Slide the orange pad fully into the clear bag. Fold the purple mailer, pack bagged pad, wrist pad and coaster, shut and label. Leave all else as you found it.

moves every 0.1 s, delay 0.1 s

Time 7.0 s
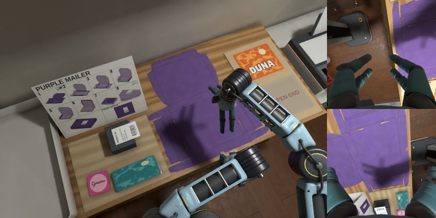C568 R554704333500600500516500401112t519406613i519594613m481594613r481406613e601656271 L556702272500600500484500599035t519524631i519473631m481473631r481527631e493659229

L500499498t500497500i500506500m500506500r500494500
Lt500495499i500507498m500507498r500493498
Lt500490497i500515495m500515495r500485495
L499499498t500497499i500504499m500504499r500496499
Lt500503501i500498501m500498501r500502501
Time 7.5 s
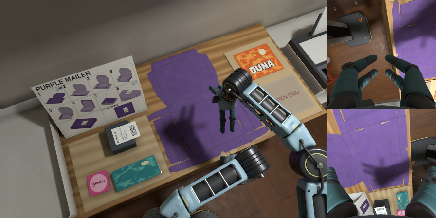C568 R555704333500600500516500401112t519406613i519594613m481594613r481406613e601656271 L556702271500600500484500599012t519514630i519486629m481486629r481514629e493659229

Lt500506502
hold
Li500498501m500498501r500502501
R500501498 L500501498
R500507498e497509501 L500507498e501509500
R500515498e497518501 L500516498e501517500
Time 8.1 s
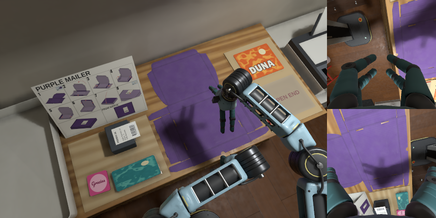C568 R555704333500600500516500401112t519406613i519594613m481594613r481406613e601656271 L556702271500600500484500599022t519519631i519481631m481481631r481519631e493659229

R500524498e497526501 L499525499e500525500
R499531498e498531501 L499531499e500530501
R499533498e498532501 L499533499e499532501
R499531498e498531501 L499531498e500531501
R500527498e497529501 L500528498e500529500
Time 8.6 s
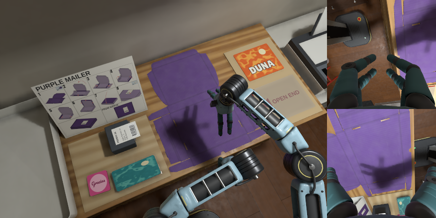C568 R555715332500600500516500401112t519406613i519594613m481594613r481406613e601666271 L556712271500600500484500599022t519519631i519481631m481481631r481519631e493668229

R500526498e497529500 L500526498e501528500
R500525498e496529500 L500525498e501528500
R499521498e495528500 L499521499e502526499
R499513498 L499514499e503518500
hold
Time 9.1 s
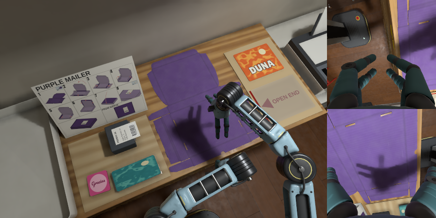C568 R555726332500600500516500401112t519406613i519594613m481594613r481406613e601678271 L556724271500600500484500599022t519519631i519481631m481481631r481519631e493680229

R500501498
hold
hold
hold
hold
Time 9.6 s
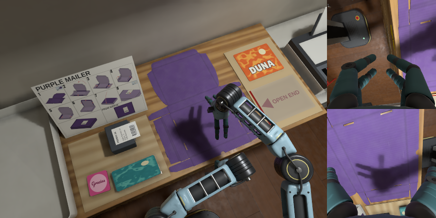C568 R555728332500600500516500401112t519406613i519594613m481594613r481406613e601680271 L556725271500600500484500599022t519519631i519481631m481481631r481519631e493682229

B500499500
B501496501
B503489503
B505482505
B507475506
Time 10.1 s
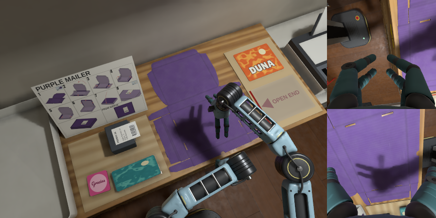C568 R556728334500600500517500401112t519406613i519594613m481594613r481406613e602680273 L557725273500600500483500599022t519519631i519481631m481481631r481519631e495682230

B509468508
B511462509
B513457511
B514452512
B515448513
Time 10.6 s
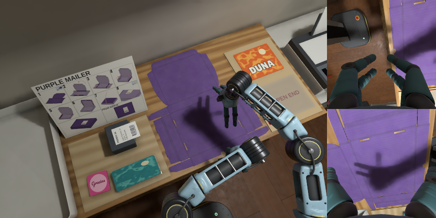C568 R567728347500600500520500402112t519406613i519594613m481594613r481406613e614680286 L570725286500600500480500598022t519519631i519481631m481481631r481519631e508682240

B516444514
B517441515
B518438516
B519436516
B519436516
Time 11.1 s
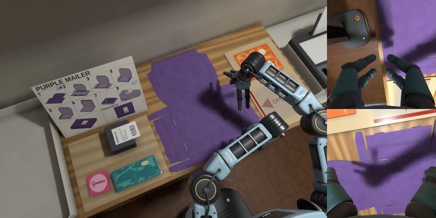C568 R583728368500600500526500403112t519406613i519594613m481594613r481406613e633680309 L589725307500600500474500597022t519519631i519481631m481481631r481519631e529682257

B519436516
B519436516
B518437516
B517440515
B517443514
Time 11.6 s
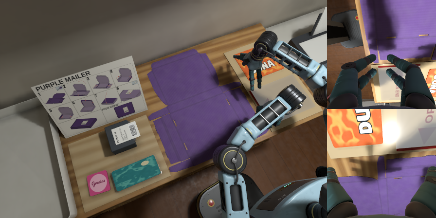C568 R599728392500600500531500405112t519406613i519594613m481594613r481406613e652680336 L609726332500600500469500595022t519519631i519481631m481481631r481519631e552682278

B516446513
B514451513
B513456511
B512461510
B510466508
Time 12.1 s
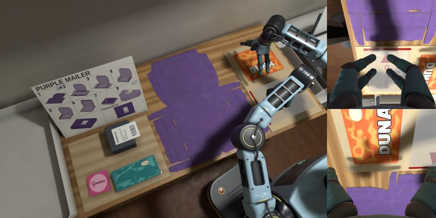C568 R610728411500600500536500407112t519406613i519594613m481594613r481406613e667680359 L624725352500600500464500593022t519519631i519481631m481481631r481519631e569682296

B507473507
B505480505
B504487503
B502493502
L499499498
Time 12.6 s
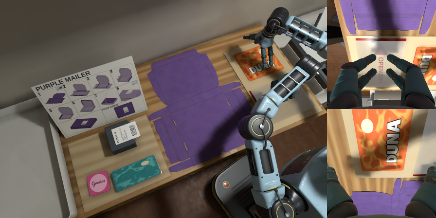C568 R615728420500600500538500407112t519406613i519594613m481594613r481406613e673680370 L629725361500600500462500593022t519519631i519481631m481481631r481519631e577682305

hold
hold
hold
hold
hold
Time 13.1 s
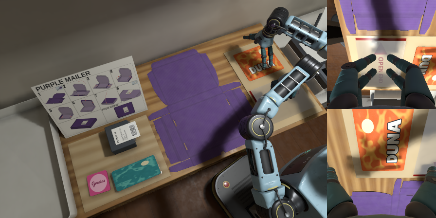C568 R615728420500600500538500407112t519406613i519594613m481594613r481406613e673680371 L629725361500600500462500593022t519519631i519481631m481481631r481519631e578682305

hold
R500518497 L499519497
R500538496 L499539496
R500554496 L498554496
R500556496 L498556496
R500546496 L498545496
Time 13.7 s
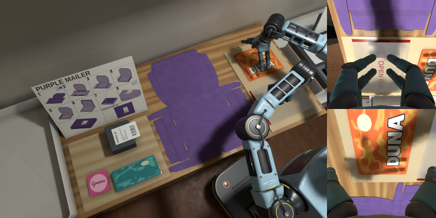C568 R614738419500600500538500407112t519406613i519594613m481594613r481406613e675684372 L629736360500600500462500593022t519519631i519481631m481481631r481519631e575687306

R500534496 L499531496
R500523498 L500520497
R501519498 L500514498
R500516499 L500510499
R500514498 L500507499
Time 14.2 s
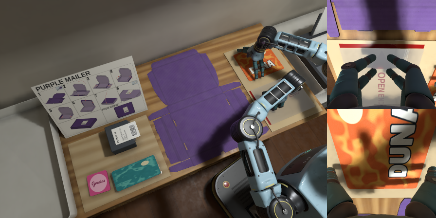C568 R614754419500600500538500407112t519406613i519594613m481594613r481406613e676690373 L629750359500600500462500593022t519519631i519481631m481481631r481519631e573693306

R500512499 L500505499
R500510498 L500504499
R500509498
L499501499
hold
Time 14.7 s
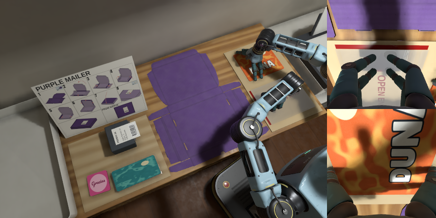C568 R615757419500600499538499407112t519405612i519595612m481595612r481405612e676692374 L629752359500600500462500593022t519519631i519481631m481481631r481519631e574694307

Rt500501501
Rr500501501
Ri500498502m500498502
Rt500504504i500494505m500494505r500505505
R500507499t500510508i500485512m500485512r500515512
Rt500516513i500475518m500475518r500525518
Rt500518513i500472518m500472518r500528518
R500509500t500517512i500472518m500472518r500528517
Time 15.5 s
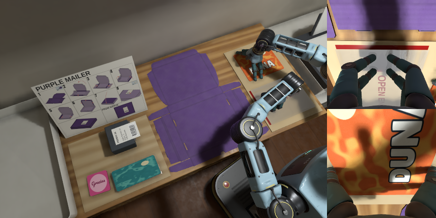C568 R615757418500600500538500407112t519407614i519594613m481594613r481407614e675692374 L629752359500600500462500593022t519519631i519481631m481481631r481519631e573695306

Rt500516510i500472516m500472516r500527515
R500511501t500516509i500471515m500471515r500528513
R500511501t500516509i500470515m500471515r500528513
R500511501t500517508i500470514m500470514r500529512 Lt500499499
R500511501t500517508i500469513m500469513r500529511
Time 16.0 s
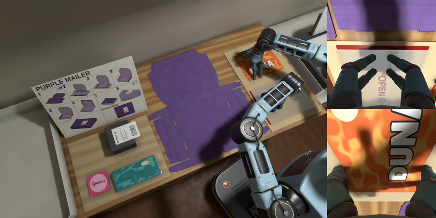C568 R614756418499600500538501407112t519418622i519585620m481585621r481419622e676691374 L629752359500600500462500593022t519519631i519481631m481481631r481519631e573695306

R501511501t500524508i500462512m500462512r500536510
R501511501i500464511m500464511 Lt500501500
R501511501t500522507i500462510m500463510r500535509 Lt500501501
R501512501t500526508i500460509m500460509r500538508
R500512501t500520507i500467508m500467508r500531507
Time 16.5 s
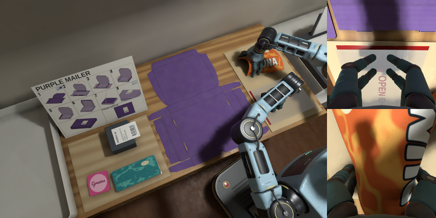C568 R614754418499600500538500407112t518435629i519567628m481567629r481435629e676691374 L629752359500600500462500593022t519519631i519481631m481481631r481519631e573695306

R501513501t500507504i500485506m500485505r500513505
R501514501500500499500t500492499i500504500m500505499r500493499
R501513501t500488497i500510497m500510497r500487497
R501511501t500487496i500512496m500512496r500485496
R501510501i500513496m500511496r500483495
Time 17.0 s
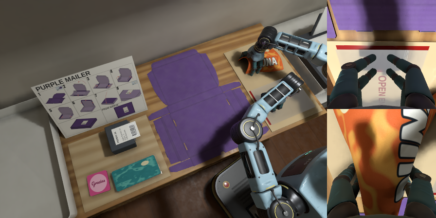C568 R614752418499600500538501407104t519438632i519558633m481560633r481445634e676690373 L629752359500600500462500593022t519519631i519481631m481481631r481519631e573695306

Rt500498499i500510497m500508497r500482494
Rt500501500r500487494
Rt500506501i500495501m500497501r500503500
R501506498t500505501i500491502m500494502r500509502
R501507499t500503502r500508503
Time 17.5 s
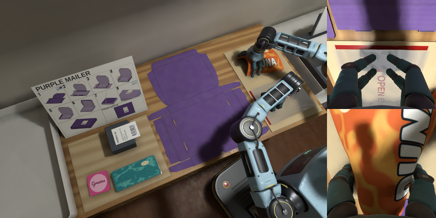C568 R614754419500600500538500407112t518431629i519572629m481571629r481427628e676690374 L629752359500600500462500593022t519519631i519481631m481481631r481519631e573695306

R501507499t500505502i500494502m500496502r500503502
Rt500502502i500497502
R501508499t500504502i500498502m500501500r500503502
Ri500497502r500505502
Rt500506502i500495503r500506502
Ri500494502
Ri500493502
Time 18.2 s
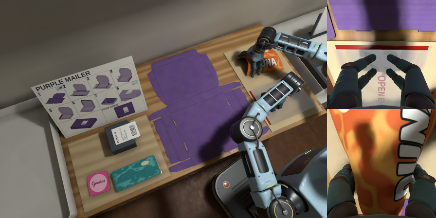C568 R614754419500600500538501407112t518432630i519571629m481570629r481431629e676690374 L629752359500600500462500593022t519519631i519481631m481481631r481519631e573695306

Rt500504501r500504501 Lt500501500
R501508499i500495503r500504502
Rt500503502i500496503r500503502
Rt500497499r500498499
Ri500492502
Rt500505502i500488504m500490504r500509503
Rt500515505i500475507m500476507r500524507
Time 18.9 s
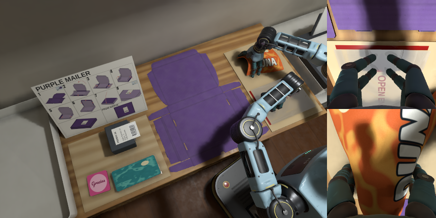C568 R614754419500600500538500407112t518430629i519570629m481570629r481430629e676690373 L629752359500600500462500593022t519519631i519481631m481481631r481519631e573695306

Rt500525506i500461507m500462507r500538507
Rt500526506i500458506m500460506r500540506
Rt500522504i500462502m500464503r500535503
Rt500509501i500476500m500479501r500521501
Rt500499499i500488499m500491500r500510500
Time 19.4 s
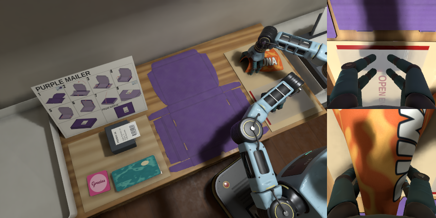C568 R614752418499600499537500407081t518453635i519550635m481549635r481450635e675690373 L629752359500600500462500593022t519520631i519481631m481481631r481519631e573695306

Rt500495498i500496499m500497499r500505499 Lt500499500
Rt500494498i500499499m500500499r500502499
Rt500494498i500500499m500500499r500500499
Rm500501499r500500499
R501513501t500497498i500497499m500497499r500503499
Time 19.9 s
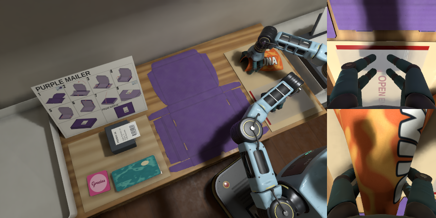C568 R614752418499600500537500407078t518454633i519547632m481548633r481452633e675690373 L629752359500600500462500593022t519519631i519481631m481481631r481519631e573695306

R501510501t500507499i500484499m500484499r500516499 L500502501
R501507501t500517499i500469497m500470497r500530497 L500503501
R501505501t500523497i500462493m500462494r500538494 L500505501
R501505500t500524496i500463492m500464492r500536492 Lt500501500
Rt500527493i500468488m500469488r500531488
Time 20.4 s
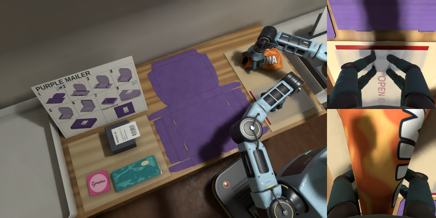C568 R614753419500600500538501407040t518466631i519522629m481523630r481478630e676690373 L629752359500600500462500593021t519518631i519481631m481481631r481518631e574695306

Rt500526493i500478491m500479491r500521491 L500504500
Rt500521494i500484493m500484493r500516493 L500503499
Rt500513497i500488496m500483494r500517493
R500502499i500487495m500483493 Lt500494498i500511497m500511497r500490497
R500503498t500514496i500486494m500482492r500519491 Lt500487495i500521491m500521491r500479491
